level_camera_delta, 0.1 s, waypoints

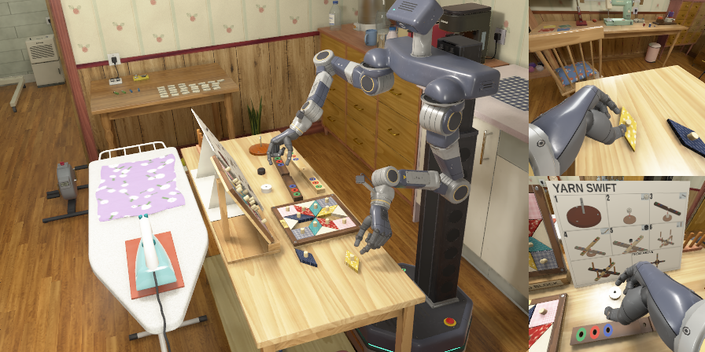R -5 888 1793, -13 82 -56, -97 0 22, 31, tips 15 15 124, 15 78 125, 6 43 74, -10 40 66, -22 39 59. L 231 953 1304, -59 79 -16, -28 -1 96, 12, tips 15 -28 124, 15 -67 125, 6 -43 74, -10 -40 66, -21 -39 60. Base. Camera 1010, -3 47 88, 100 7 0

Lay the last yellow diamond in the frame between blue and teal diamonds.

R500500500500499500501t500500500m500500498r500500499l500500499 L490515497500501500500t500500500i500500500m500500499r500500500l500500500 B500500500
